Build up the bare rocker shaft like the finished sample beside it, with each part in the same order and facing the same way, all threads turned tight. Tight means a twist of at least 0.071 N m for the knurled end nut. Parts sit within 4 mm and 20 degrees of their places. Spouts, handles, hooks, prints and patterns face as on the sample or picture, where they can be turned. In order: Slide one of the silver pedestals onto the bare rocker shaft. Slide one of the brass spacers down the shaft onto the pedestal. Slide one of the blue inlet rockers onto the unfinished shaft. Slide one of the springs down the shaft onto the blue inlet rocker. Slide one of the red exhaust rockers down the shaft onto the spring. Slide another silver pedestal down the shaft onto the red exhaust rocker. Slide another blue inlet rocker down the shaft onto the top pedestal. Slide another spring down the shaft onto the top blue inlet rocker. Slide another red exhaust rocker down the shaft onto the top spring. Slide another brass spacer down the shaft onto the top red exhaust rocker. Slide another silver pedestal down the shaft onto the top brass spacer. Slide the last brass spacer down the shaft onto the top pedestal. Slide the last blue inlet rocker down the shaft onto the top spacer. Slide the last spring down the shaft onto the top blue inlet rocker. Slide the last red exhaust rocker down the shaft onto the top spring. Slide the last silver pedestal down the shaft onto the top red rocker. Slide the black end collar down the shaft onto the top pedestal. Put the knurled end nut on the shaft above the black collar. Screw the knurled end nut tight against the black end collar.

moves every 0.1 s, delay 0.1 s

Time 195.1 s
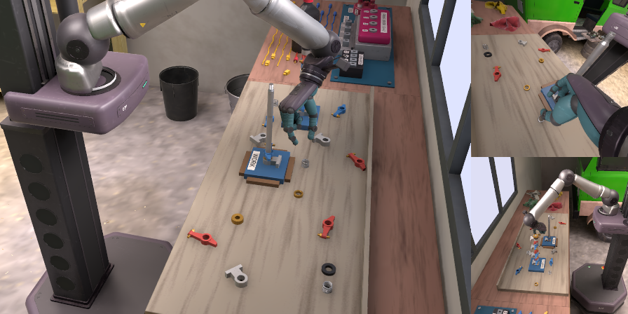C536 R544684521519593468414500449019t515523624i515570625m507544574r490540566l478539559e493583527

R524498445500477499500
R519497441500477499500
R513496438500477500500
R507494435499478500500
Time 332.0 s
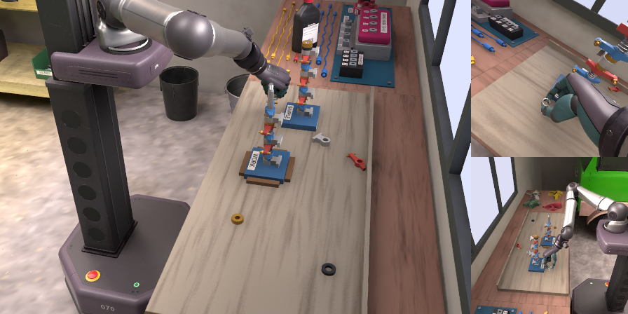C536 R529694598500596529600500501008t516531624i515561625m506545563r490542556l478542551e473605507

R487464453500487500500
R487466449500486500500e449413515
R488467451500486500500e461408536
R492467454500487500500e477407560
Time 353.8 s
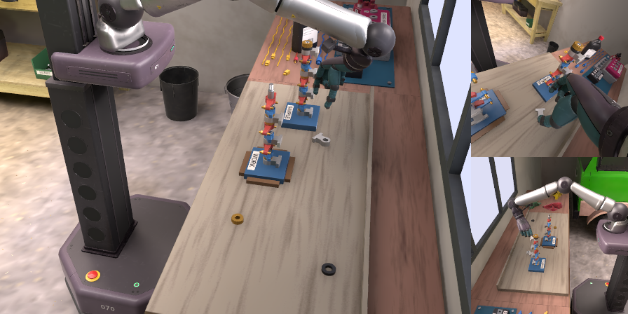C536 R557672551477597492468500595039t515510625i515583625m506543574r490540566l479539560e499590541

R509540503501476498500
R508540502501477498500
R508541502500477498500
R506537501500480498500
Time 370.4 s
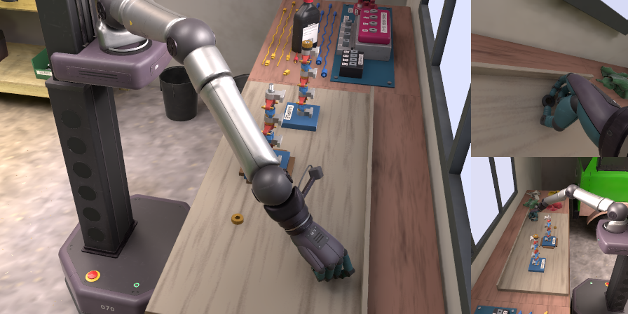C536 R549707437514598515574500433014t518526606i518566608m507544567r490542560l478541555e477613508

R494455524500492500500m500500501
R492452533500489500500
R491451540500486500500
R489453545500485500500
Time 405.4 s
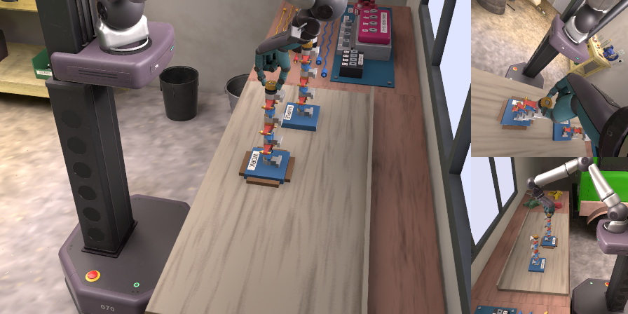C536 R521646524500600500414500550010t515529624i515564625m506544569r490540561l479540555e467561530

R499499501500542500500m500500497r500500497l500500498
R499499501500555500500
R499499501500560500500m500500497r500501497l500501498
R499499501500560500500
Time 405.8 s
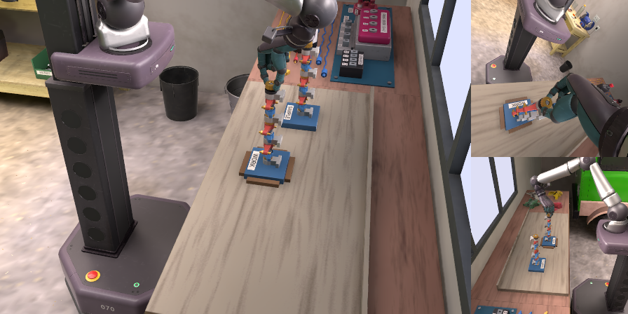C536 R521646524500600500447500585010t515529624i515564626m506544567r490540559l479540553e464560528

R499499501500561500500m500500497l500501498
R500499501501561499500
R500499500500561499500m500501498r500501499l500501499
R499499500500560499500
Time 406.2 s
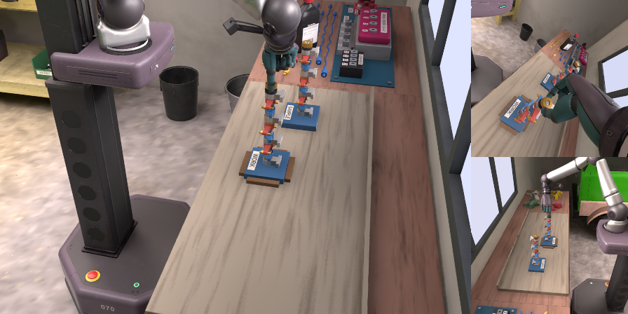C536 R521646524500600500519500598010t515528625i515563626m506544563r490541557l478541551e453553530

R499499500500560500500
R499499500500560499500i503484494r499501500
R499499500500560499500
R499499500499560500500
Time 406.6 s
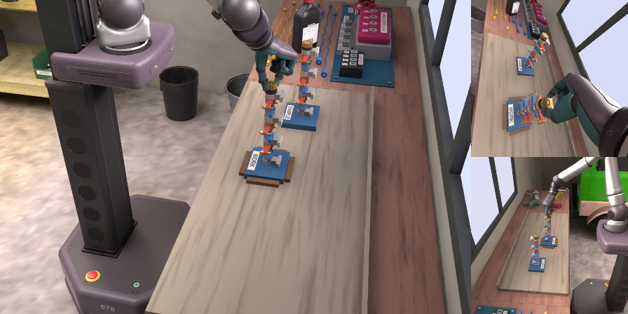C536 R521646524500600501580500560011t515528624i515563625m506545562r490542556l478542551e443543541

R499499500499559500500
R499499500499552500500
R499499500499545499500
R499499500500538500500t502515496i501487496
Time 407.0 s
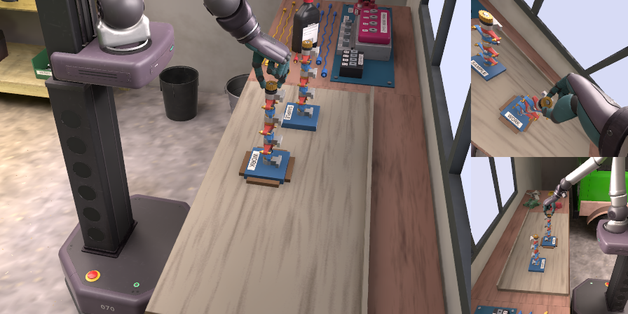C536 R521646524499600500600501495011t514529624i516564625m506545562r490542556l478542551e438537556

R499499501500524499500t501505499i501495499
R499499501500508500500t500499500i500501500
R499499500500488500500t500497500i501503500
R500499500499472500500t500495500i500504500
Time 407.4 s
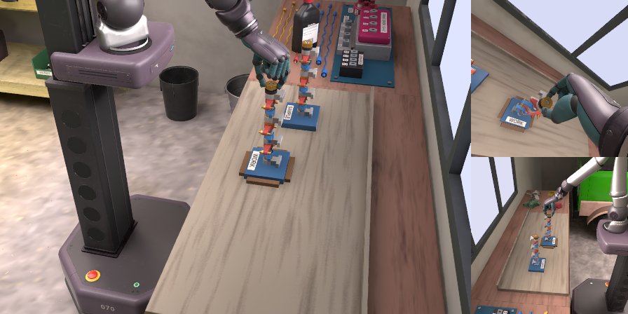C536 R521646524500600500595500470013t514528624i515566626m506545562r490542556l478542551e439535564

R500499499500459500500t501494500i500506500m500499505r500499504l500499501
R500499500500450499500i500504500m500498507l501498505
R500499500500443499500i500502500m500499508r501497505l500498504
R499499500500440499500m500500506r500499505l501498506
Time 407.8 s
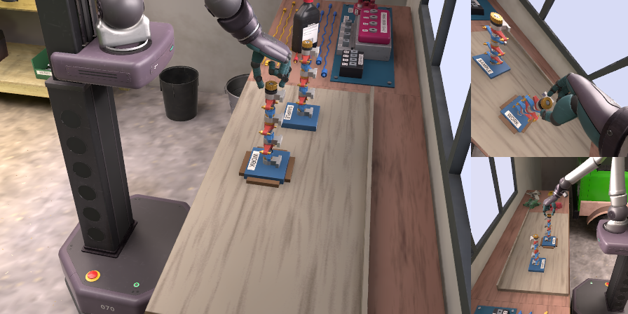C536 R521646524500600500598500519021t515522624i516572625m506543568r490541560l478540554e438537554

R499500500500439500500m500500504r500499505e520523456
R499500500501439500500r500501503l501500504
R499500501501439501500m500500502r500500502
R498500500500439501500l500500501
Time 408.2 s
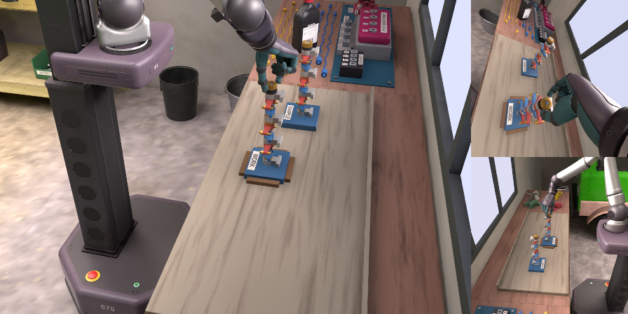C536 R521646524501600500559500581021t515522624i516572625m506543573r490540565l479539559e444545539

R498500501500439500500
R499500501500439500500
R499500501500439500500
R499500501499439501500
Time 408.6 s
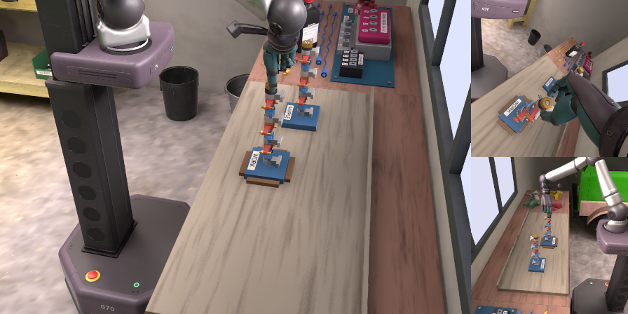C536 R521646524501600500488500599021t515522624i516572625m506543574r490540566l479539560e454554529

R499499501499440501500t500505500i499495500
R499499501499440501500
R500499501500448501500t500505500i500495500
R500499501500468500500t500505500i500494500
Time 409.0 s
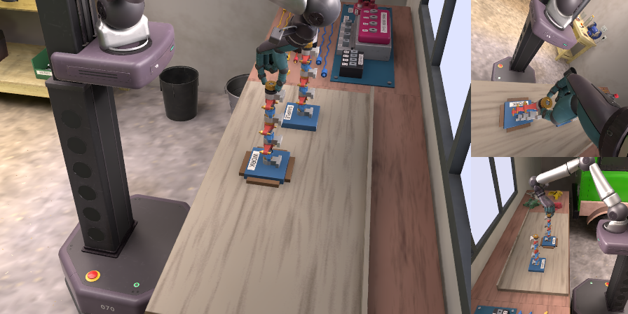C536 R521646524500600500424500565015t515526624i515568626m506543574r490540566l479539560e464561528

R499499501499488500500t500499500i501494500
Rt500504499i501495499
R499500501t501511497i502489496m500500497r500501498l500501498
Rt501516496i502486495r500500497l501500497
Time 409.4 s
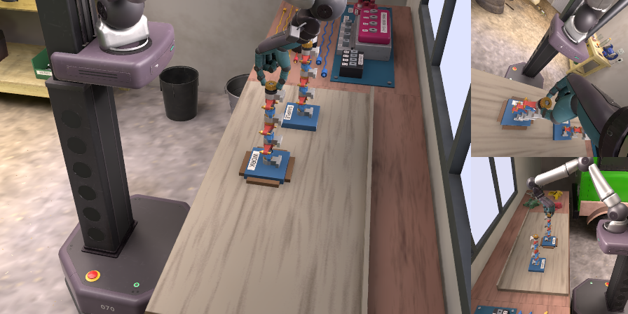C536 R521646524500600500414500551012t515527624i516565626m506543574r490540565l478539559e467561529

Rm500500497r500500497l501500497
Rt501515496i502486496m500500497r500500497l501501497
R499499500500508500500t501510498i501490498m500500497r500500497l501500498
R499499500500527500500t500507498i500493498m500500497r500500497l500500498
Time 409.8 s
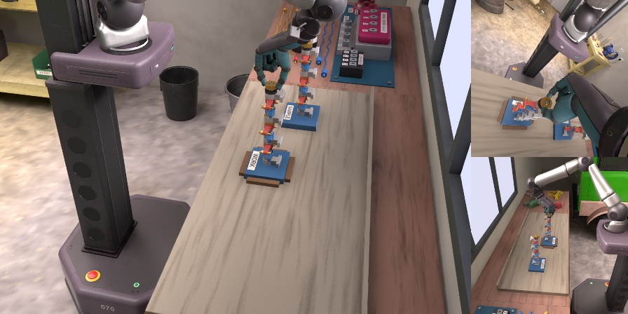C536 R521646524500600500414500551011t515528624i516565625m507543570r490540562l479540556e467561529

R499500500500545500500m500500497r500500497l500500498
R499500500501557500500i501492498m500500497l500500498
R499499500501560500500t501509498i502491498m500500497r500501498l500501498
R500499500501561500500t501511497i502489497m500500497r500501498
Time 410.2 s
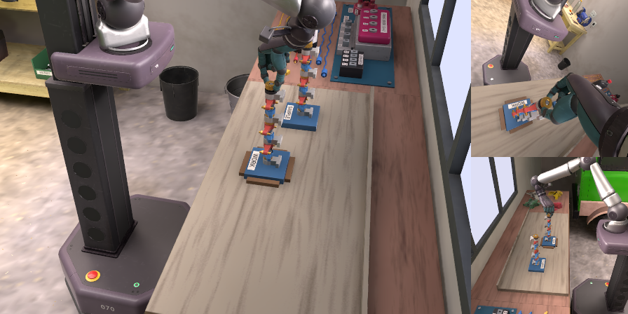C536 R521646524500600500452500588012t515527624i515565625m507544566r490540559l479540553e463560527

R500499500500561500500t502513497i502487496m500501498l500501499
R499499500500561499500t502515496i502486496r500501499l500501499
R499499500500561499500t501516496i502484495m500501499l500501499
R499499500500561499500t501517495r499501499
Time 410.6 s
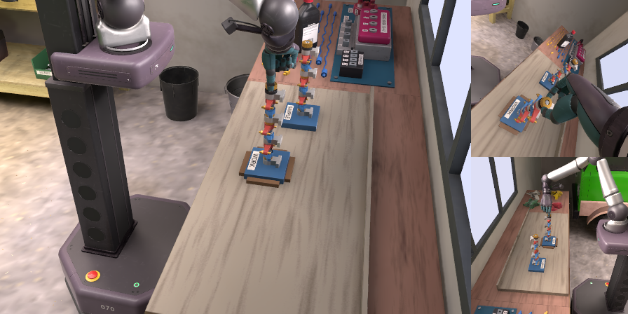C536 R521646524500600500524500597012t516528624i516564625m507544564r490541557l478541552e452553530

R499499501500560500500r499501499
R499499501500560500500
R499499501500560499500
R499499501499560499500
